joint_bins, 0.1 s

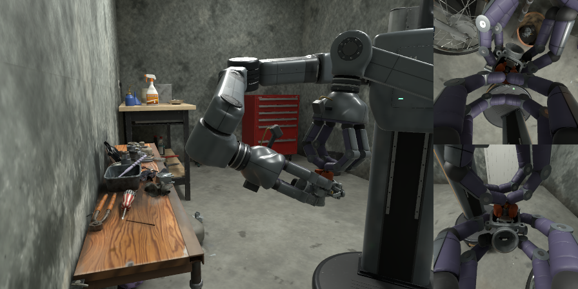R joints 85 58 -99 81 151 -97 -24, 527 -234 120, -55 71 -44, 77 64 8, 53, tips 22 -36 175, 22 36 175, -22 11 174, -22 -16 174. L joints 64 3 -72 105 62 -106 152, 491 -205 158, 9 -9 -99, -49 -87 3, 0, tips 22 10 156, 22 -10 157, -22 -7 155, -22 7 155. Torso joints 489. Camera 1171 -130 337, -86 -47 -18, -48 88 0

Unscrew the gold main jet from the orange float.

128 128 128 128 128 128 128 64 128 128 128 128 128 128 128 128 128 128 128 128 127 126 129 127 126 126 140 0 128 132 132 128 122 133 128 123 132 128 133 132 128
